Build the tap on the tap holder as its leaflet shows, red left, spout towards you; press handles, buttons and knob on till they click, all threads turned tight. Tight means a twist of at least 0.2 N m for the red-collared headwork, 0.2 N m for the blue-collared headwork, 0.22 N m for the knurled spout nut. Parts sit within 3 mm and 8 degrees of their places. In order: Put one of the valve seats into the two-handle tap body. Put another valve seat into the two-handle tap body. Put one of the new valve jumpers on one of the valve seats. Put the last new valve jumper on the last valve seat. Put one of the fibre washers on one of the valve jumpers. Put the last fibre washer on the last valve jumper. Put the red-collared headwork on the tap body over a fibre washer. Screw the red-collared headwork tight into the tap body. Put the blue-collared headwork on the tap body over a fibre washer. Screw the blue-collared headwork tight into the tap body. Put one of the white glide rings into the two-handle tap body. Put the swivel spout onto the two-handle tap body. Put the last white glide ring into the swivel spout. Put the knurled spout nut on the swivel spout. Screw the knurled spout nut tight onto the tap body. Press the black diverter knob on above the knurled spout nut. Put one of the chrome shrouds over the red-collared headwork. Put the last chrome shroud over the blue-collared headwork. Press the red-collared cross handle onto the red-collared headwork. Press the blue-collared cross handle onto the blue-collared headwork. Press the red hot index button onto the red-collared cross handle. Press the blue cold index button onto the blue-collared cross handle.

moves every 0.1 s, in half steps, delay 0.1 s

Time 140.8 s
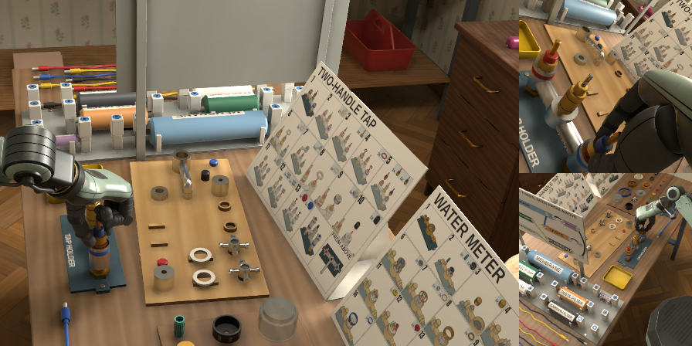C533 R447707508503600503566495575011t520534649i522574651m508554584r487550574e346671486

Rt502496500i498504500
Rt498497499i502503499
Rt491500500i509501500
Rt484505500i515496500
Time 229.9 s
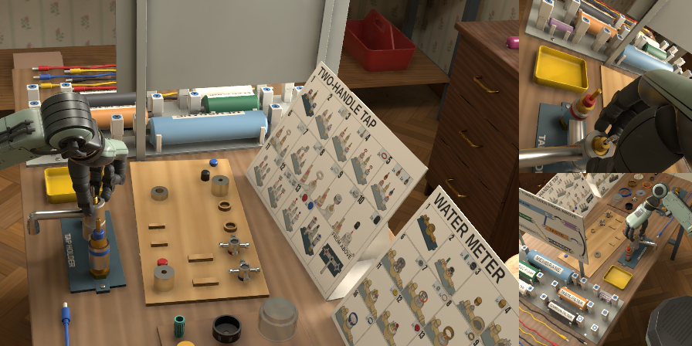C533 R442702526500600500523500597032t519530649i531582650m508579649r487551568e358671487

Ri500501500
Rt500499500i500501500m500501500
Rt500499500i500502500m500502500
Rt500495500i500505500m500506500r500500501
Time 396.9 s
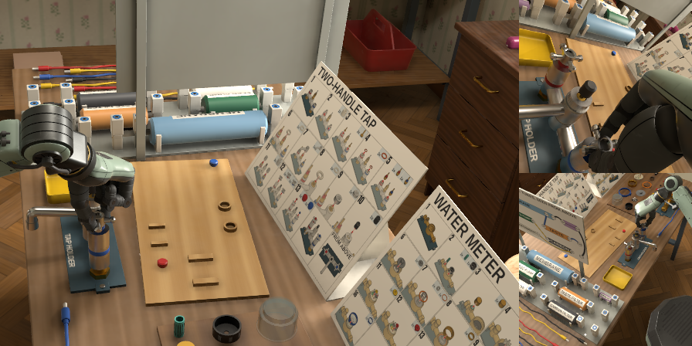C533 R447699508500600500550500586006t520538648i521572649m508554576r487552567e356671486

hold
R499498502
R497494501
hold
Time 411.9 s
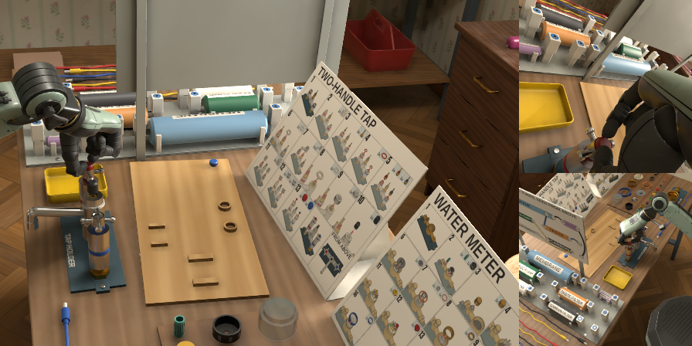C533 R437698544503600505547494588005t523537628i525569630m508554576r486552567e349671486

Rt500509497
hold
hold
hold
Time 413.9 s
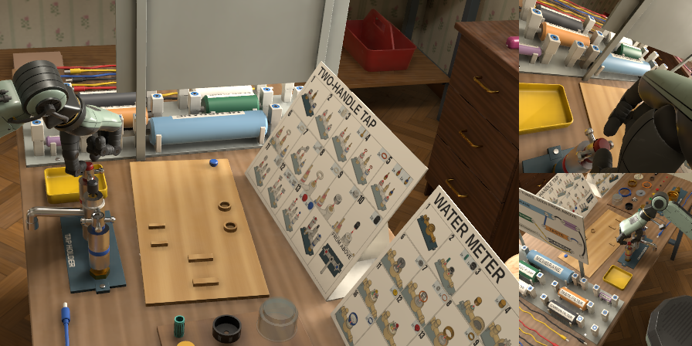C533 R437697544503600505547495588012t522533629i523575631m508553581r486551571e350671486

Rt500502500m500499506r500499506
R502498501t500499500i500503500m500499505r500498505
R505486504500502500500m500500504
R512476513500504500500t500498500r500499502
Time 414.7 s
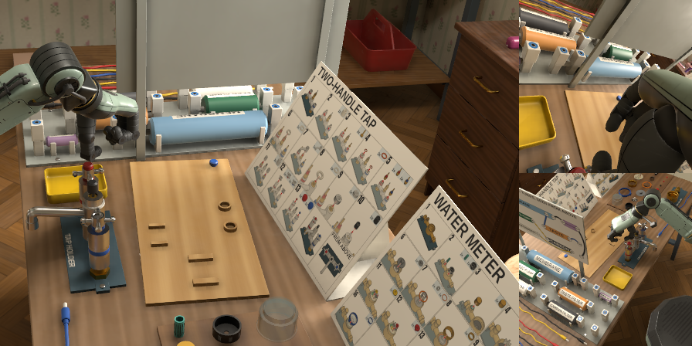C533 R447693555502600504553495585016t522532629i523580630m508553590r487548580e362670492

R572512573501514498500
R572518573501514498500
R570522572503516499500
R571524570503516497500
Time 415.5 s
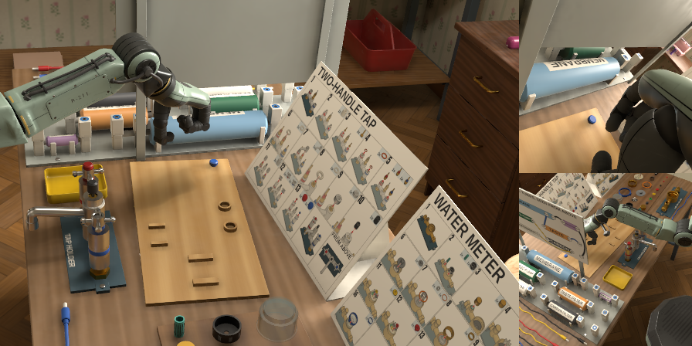C533 R479704587502600503570497571016t522532629i523580630m508553590r487548580e389659513

R553538554502512496500
R548540548502510496500
R543542542502510496500
R536544534502508496500
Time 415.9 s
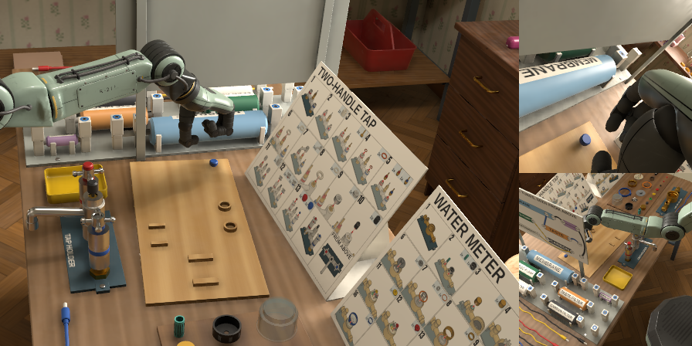C533 R490713598503600503576496565016t522532629i523580630m508553590r487548580e399650523

R528544527501508498500
R517540516501506498500
R508530507
R502518501
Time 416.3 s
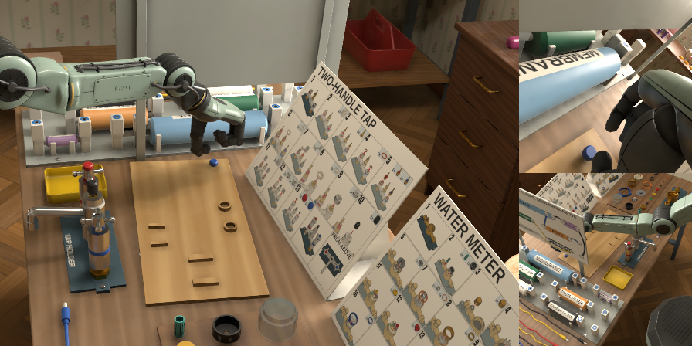C533 R494722603504600503578496562016t522532629i523580630m508553590r487548580e405643528

R499506497501502498500
hold
hold
R500514500
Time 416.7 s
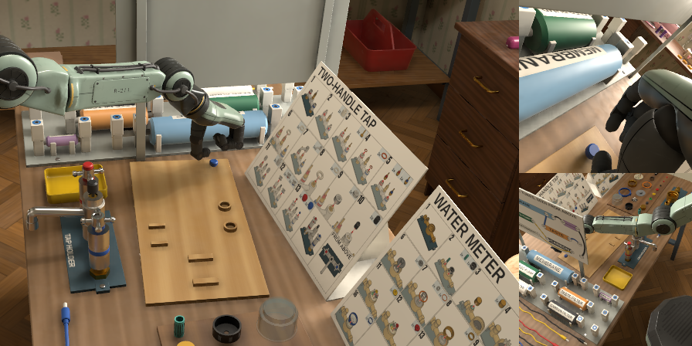C533 R494722602504600503579495561016t522532629i523580630m508553590r487548580e405644528

R500526500
R500528500
R500524500t500502500i500498500
R500518500t500505500i500495500
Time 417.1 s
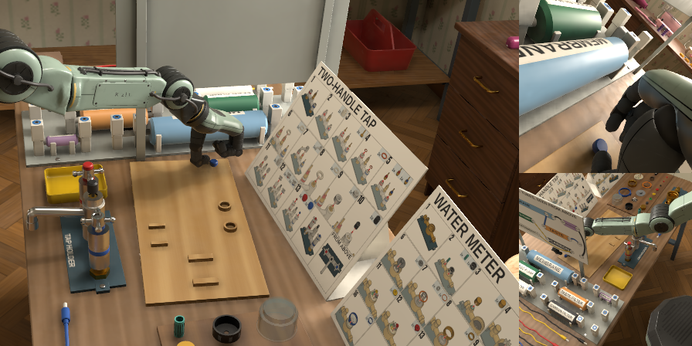C533 R494728603504600503579495561016t522532629i523580630m508553590r487548580e407641530

R500512500
R500506500t500504500i500495500
Ri501495500
Ri501495500
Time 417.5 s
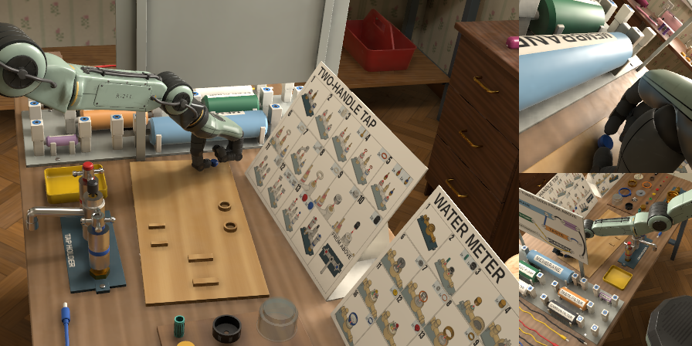C533 R494730602504600503579495561008t522537629i524574631m508553590r487548580e408640531

Rt500502500i501495500
Rt500499499i500499499
Rt500501498i500498498m500500498r500500498
Rm500499496r500500496
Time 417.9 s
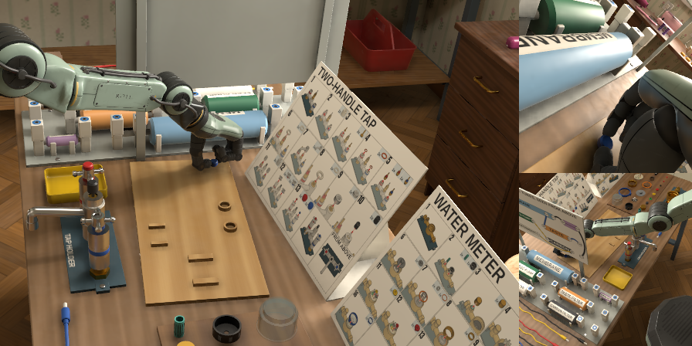C533 R494730602504600503579495561007t522536629i524572631m508553590r487548580e408640531

Rt500503499
Ri500498500m500500496r500500496
Rm500500496r500500497
R500496500m500500496r500501497
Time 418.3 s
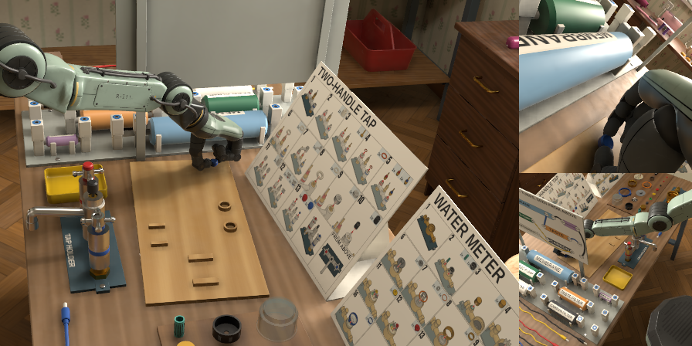C533 R494730602504600503579495561006t522537628i524571630m508552584r487548574e408640531

R501484498t501503499i501497499m500500497r500501498
R498470495500498500500
R492464484500496500500m500501498r500501498
R485464472500496500500
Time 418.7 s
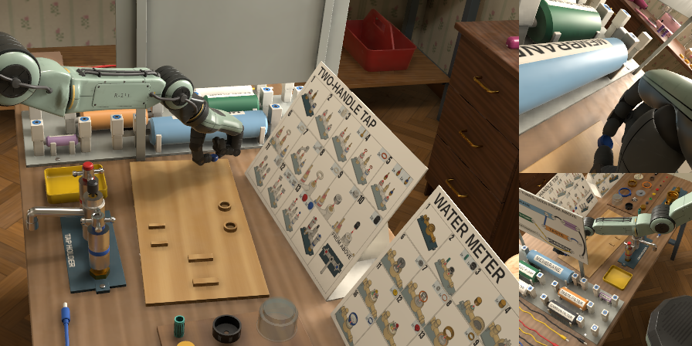C533 R494724601505600503578495562005t523537628i525571631m508553581r486550572e404645527

R483464467502496501500
R479464457499494502500
R473466446499492502500
R469466438500492500500
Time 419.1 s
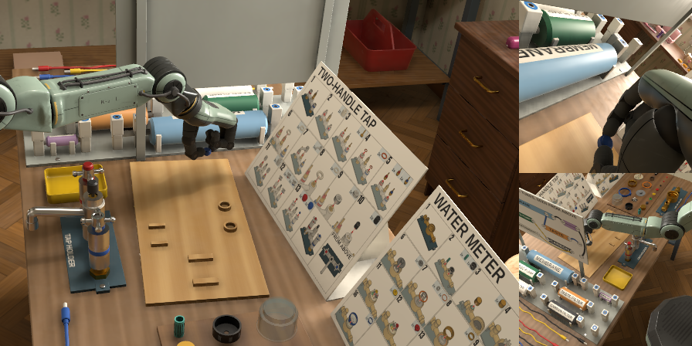C533 R489716591505600504575494566006t523538628i525571631m508553580r486550571e395655517

R464464425499492502500
R459464416499490502500
R457466411499488502500
R457470411499488502500
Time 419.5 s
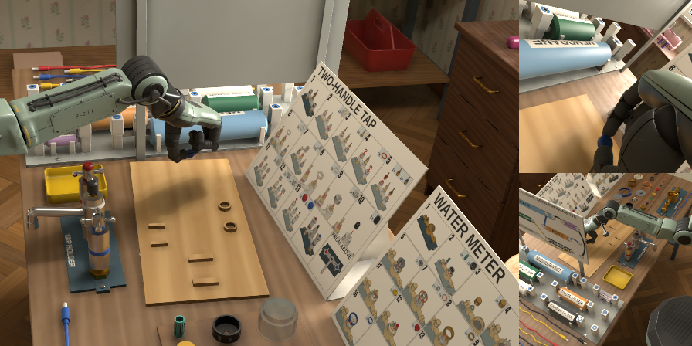C533 R480708573505600504570494571006t523538628i525571631m508553580r486550571e384663505

R457472411499486502500
R457474409498486504500
R457476409498488504500
R455478408499488502500
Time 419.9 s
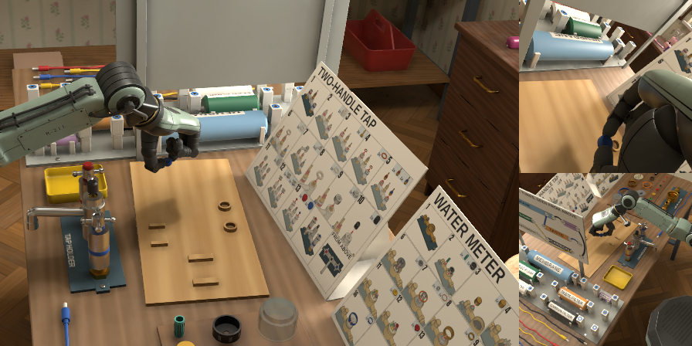C533 R471702556504600505563493577006t523538628i525571631m508553580r486550571e377667497

R455478408499488502500
R455480408498488504500
R455482408497488503500
R455486408497488503500
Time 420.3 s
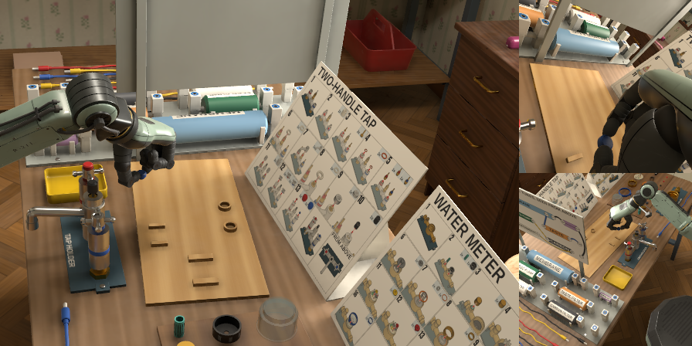C533 R460697533504600505555493583006t523538628i525571631m508553580r486550571e365670489

R457488411498490504500
R459490416499490502500
R465496427499492502500
R472502441498494504500
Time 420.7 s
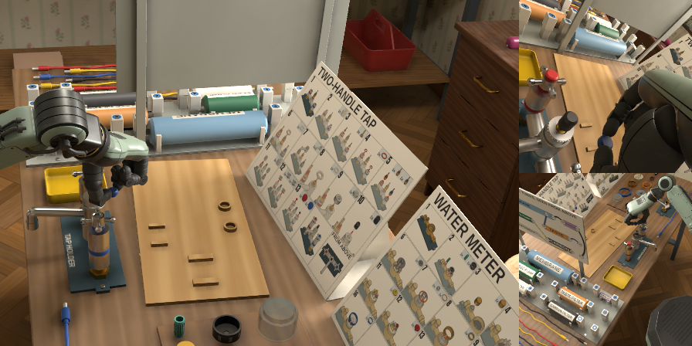C533 R451694516504600506549493587006t523538628i525571631m508553580r486550571e360671486

R482508460
R491510475497498501500
R496508488
hold
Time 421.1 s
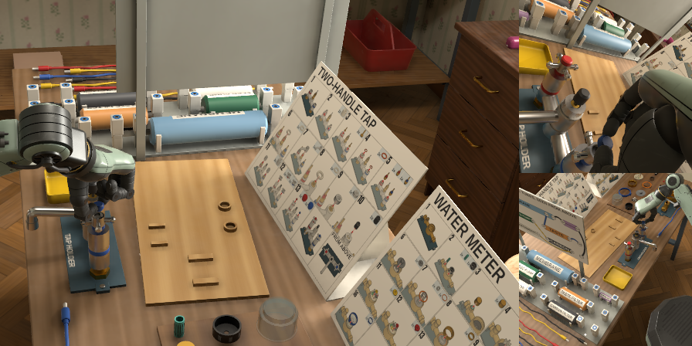C533 R448696508503600505547494588006t523538628i525571631m508553580r486550571e357671485

R500500500499500502500
hold
hold
R500502500
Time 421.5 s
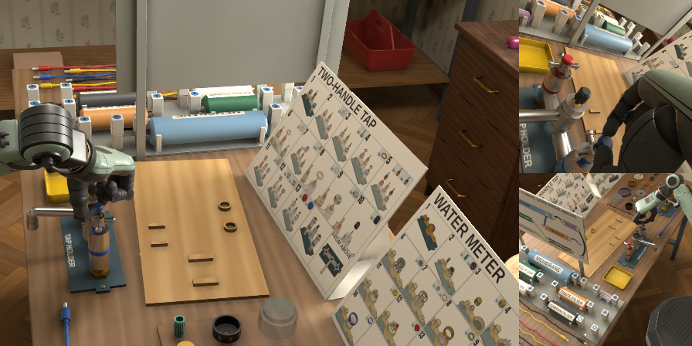C533 R448696508503600505547495588006t523538628i525571631m508553580r486550571e357671485

R503506499
R503508499
R500510500
R500510500
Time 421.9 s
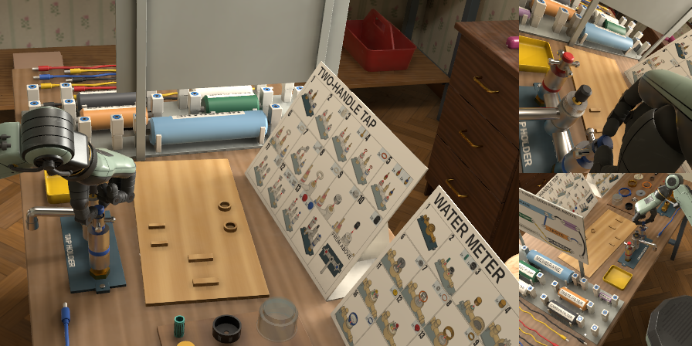C533 R448697508502600505547495588006t523538628i525571631m508553580r486550571e357671485

R500506500
R500504500
hold
hold
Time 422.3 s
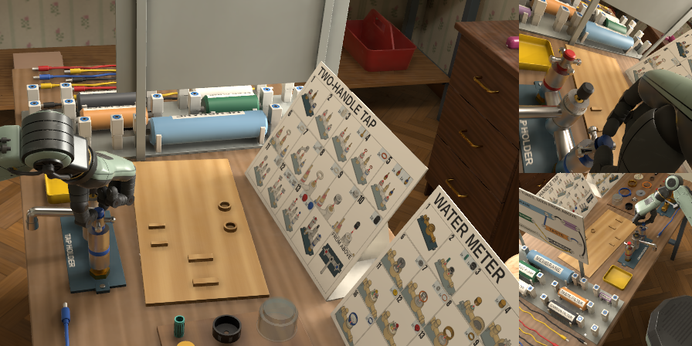C533 R448698508502600505547495588006t523537628i525571630m508553580r486550571e356671485

hold
R500494500
R500488500
R500490500
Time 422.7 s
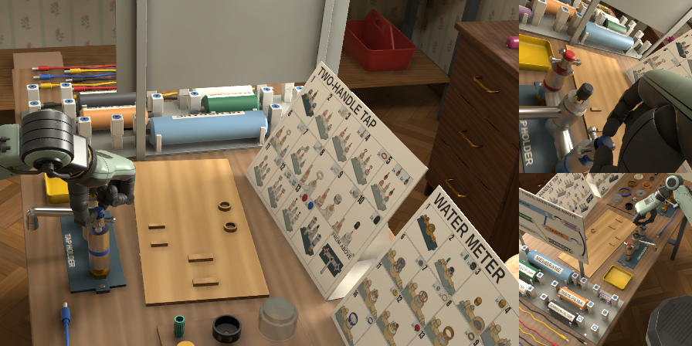C533 R448697508503600505547495588006t523537628i525571630m508553580r486550571e357671485

hold
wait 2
R500502500
R500504500
R500504500
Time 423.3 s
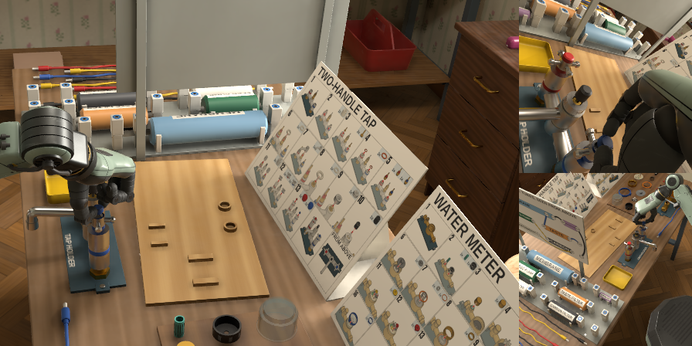C533 R448697508502600505547495588006t523537628i525571630m508553580r486550571e357671485

R500506500
R500506500t500502500i500496498
R500506500
R500504500
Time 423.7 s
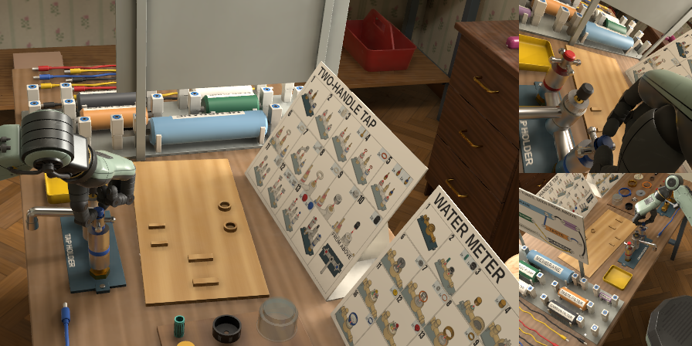C533 R448698508502600505547495588006t523537629i524571630m508553580r486550571e356671485

R500502500
hold
hold
Rt500502500i500499500
Rt500501500i500499500
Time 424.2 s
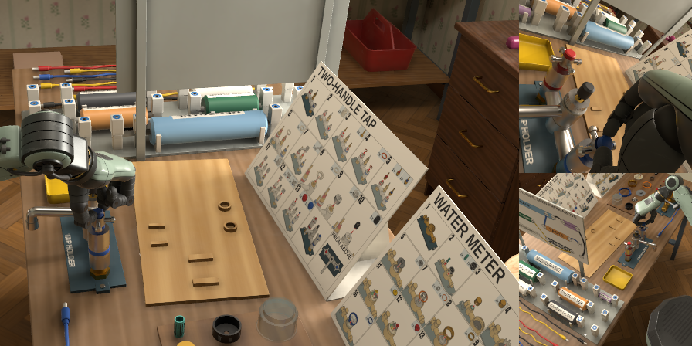C533 R448698508502600505547495588006t523537629i524570630m508553580r486550571e356671485

Rt500499500i500501500
hold
Rt500498500i500501499
Rt500498500i500501500
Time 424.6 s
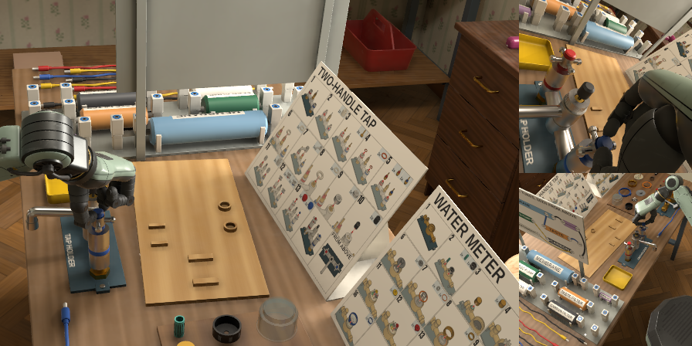C533 R448699508502600505547495588007t523536629i524571630m508553580r486550571e356671485

R500498500t500498500i500502500
R500494500m500500501
R500494500t500504500i500497501m500499510r500498509
R500496500t499505500
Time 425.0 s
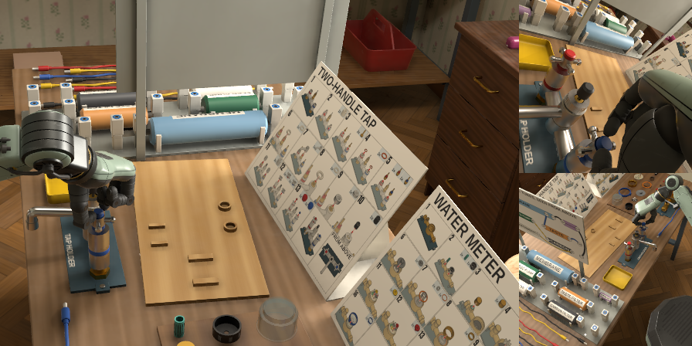C533 R448698508502600505547495588010t523534629i524573630m508553580r486550571e356671485

Ri500496501
Rt500504500i501495500
Rt500499499i500499499
Rt501503498i501496497m500500498r500500499
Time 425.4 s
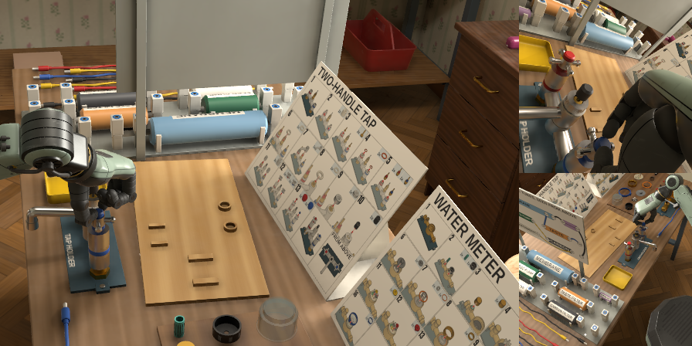C533 R448697508503600505547495588004t522538630i524569632m508552590r486548580e356671485

Rm500500497r500501497
Rt501505498i501496498m500500496r500500496
Rm500500496
Rt501506498i501495498m500500496r500500497
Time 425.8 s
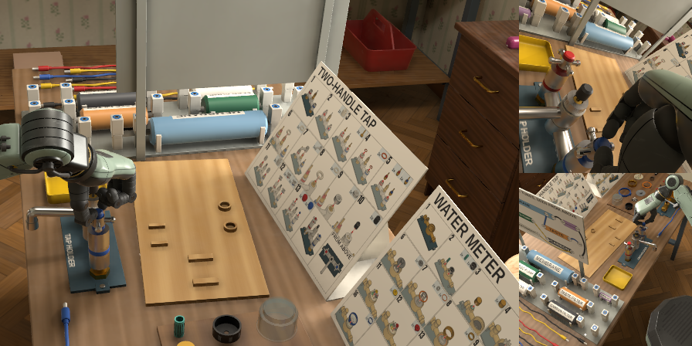C533 R448697508502600505547495588004t522537629i525569631m508552586r486549576e356671485

Ri501494498m500500496r500500497
Rt501507497i501493497m500500496r500501497
hold
R500502500t501509497i501491496m500501497r500501497
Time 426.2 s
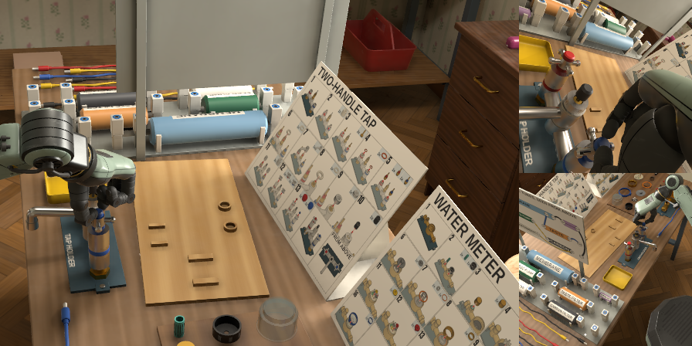C533 R448697508502600505547495588004t522537629i525569631m508552582r486549573e356671485

R500504500
R500506500t501510496i502490495m500501497r500501497
R500510500
R500512500
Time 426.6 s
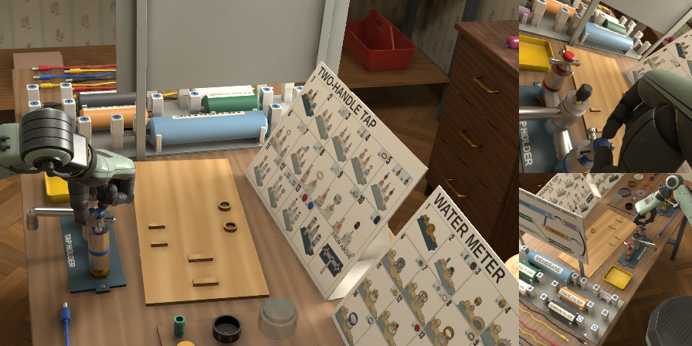C533 R448697508503600505547495588005t522537629i524569631m508553578r486550570e356671485

R500514500m500501498r500501498
R500516500
R500500500
hold
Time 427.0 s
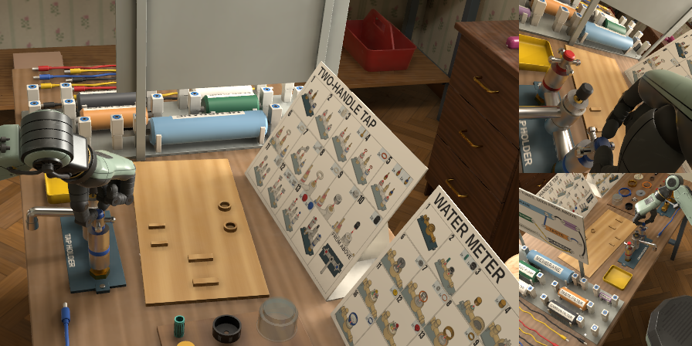C533 R448698508503600505547494588005t522538628i525569631m508554576r486551568e357671485

hold
hold
hold
hold
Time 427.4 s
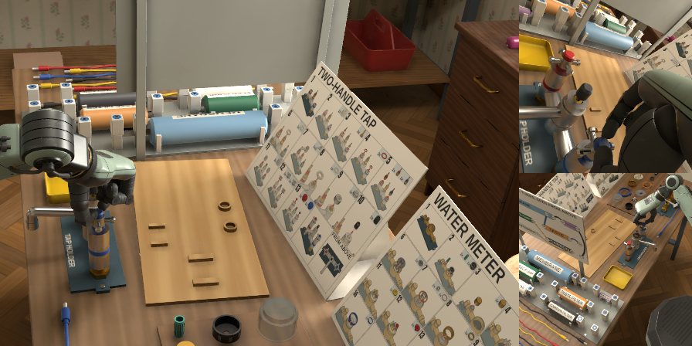C533 R448698508502600505547495588005t523538629i525569631m508554576r486551568e357671485

R500498500
R500494500
hold
hold
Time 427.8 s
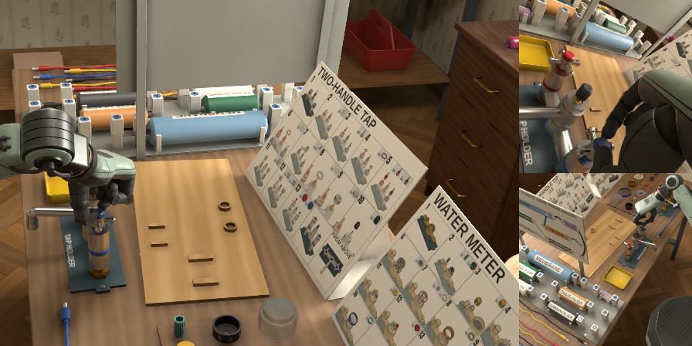C533 R448697508502600505547495588005t523538629i525569632m508554576r486551568e357671485

R498500499
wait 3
Rt500509496i501491495
Rt500504498i500496498
Rt500499500i501500500
Ri501501500
Rt500498500
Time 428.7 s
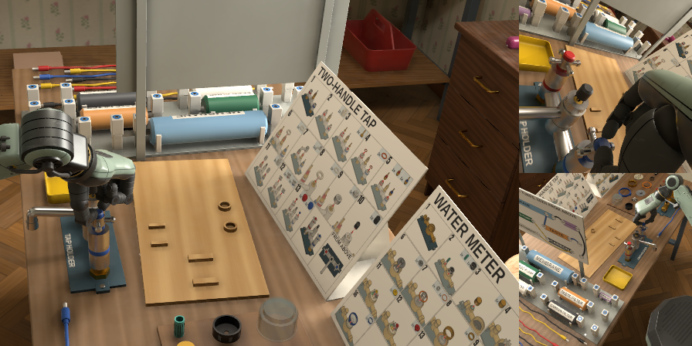C533 R448697508502600505547495588005t522538629i525569632m508554576r486551568e356671485

R500500500t500498500i499502500
Rt500497500i499503500
Rt500495500i499507500m500499503r500499503
Ri499508499m500499507r500499506
Rt500499500i499506499r500497508
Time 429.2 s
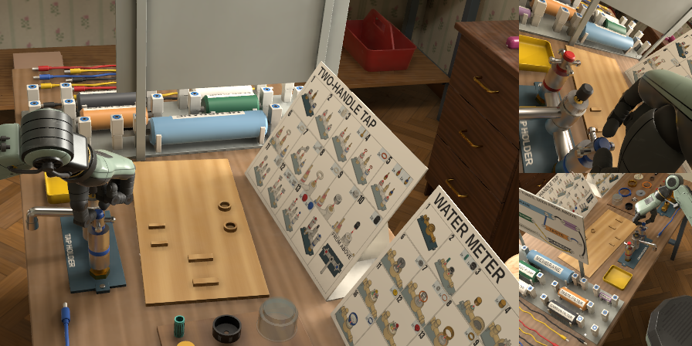C533 R448698508502600505547495588012t522533629i524574632m508554577r486551569e356671485

R500498500t500502500i499502499m500500507r500498508
R500488500500502500500t500499500i499503500m499500507r500499506
R498474499500506500500t500500499i500501500m499499506
R493462495497514501500t500496500i499505500r500500502
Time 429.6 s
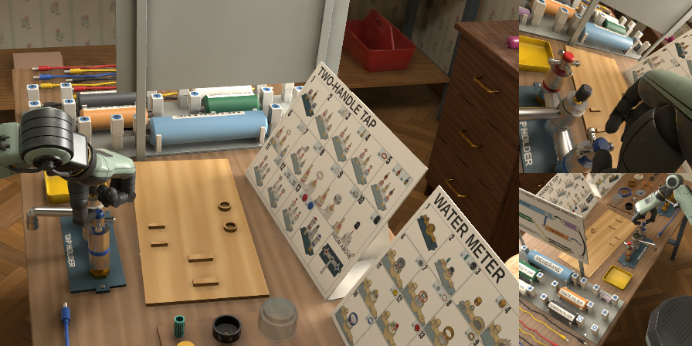C533 R448696508503600505548495588014t522533629i523579631m508553585r487548578e357671485

R487456488497520503500t500499500i500501500
R482456482497526503500t500496500i499504499m500500501
R477460478497528503500t500499500i500501500
R474466474497526503500t500496500i499504500
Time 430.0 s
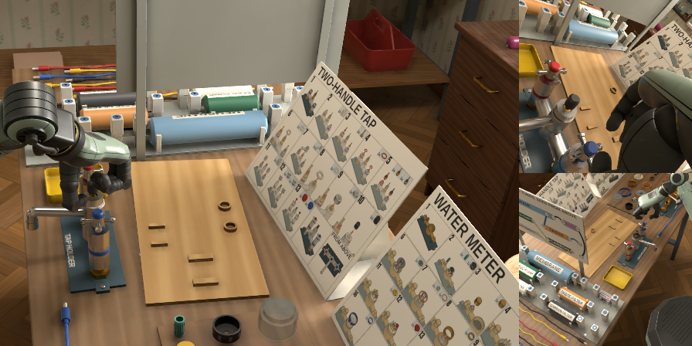C533 R445686505502600502563497578019t522530629i523583631m507552589r487548580e353671486

R476474475497522503500t500495500i499505500
R480486481499516502500t500495500
R486496486499508502500
R494502493497504501500
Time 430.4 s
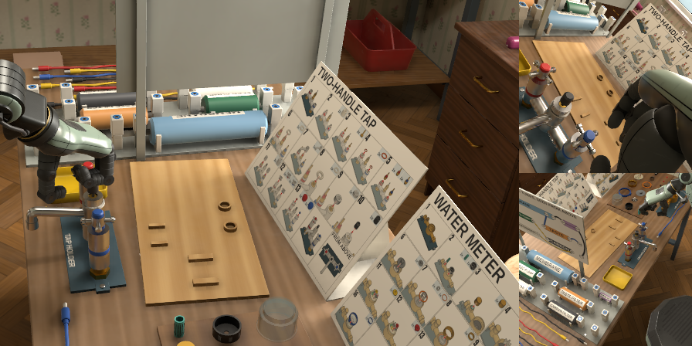C533 R440681500501600501574499567026t522525629i522588631m507552590r487548580e349671486

R499502497
hold
hold
hold
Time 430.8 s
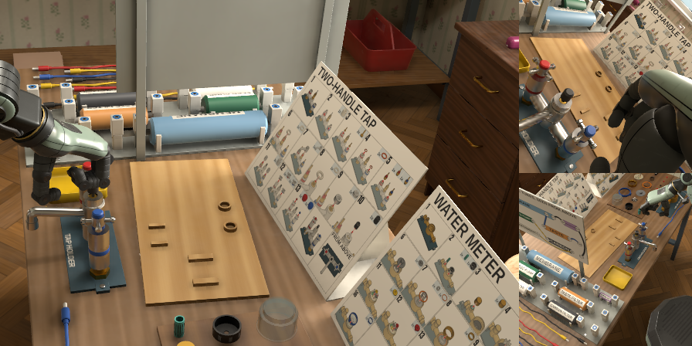C533 R439682499500600500575500567027t522524629i522588631m507552590r487548580e349671486

hold
hold
hold
hold
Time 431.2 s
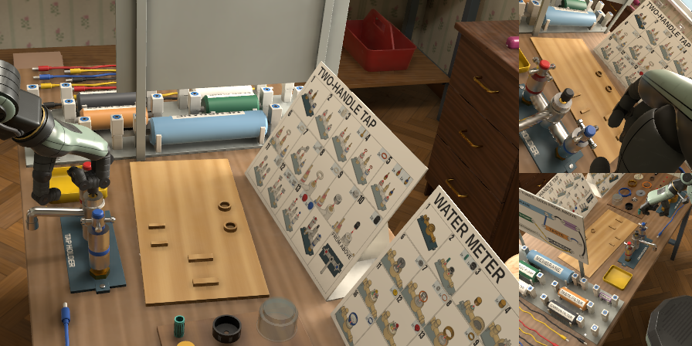C533 R439682499500600500574500567027t522524629i522588631m507552590r487548580e349671486

hold
hold
hold
hold
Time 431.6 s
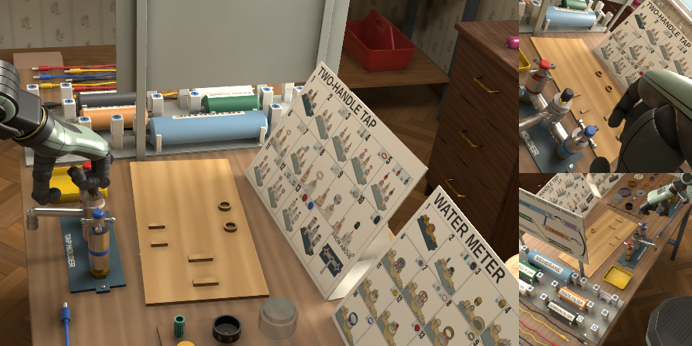C533 R439682499500600500574500567027t522524629i522588631m507552590r487548580e349671486

done
